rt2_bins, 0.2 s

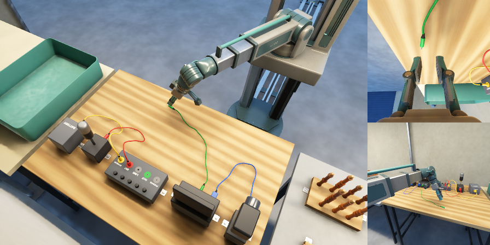R 604 -345 89, 0 -42 -91, 100 0 0, 27. Base. Camera 1201 61 954, -49 -28 -83, -49 87 -1

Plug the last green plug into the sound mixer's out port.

0 123 122 118 128 128 107 184 128 128 128
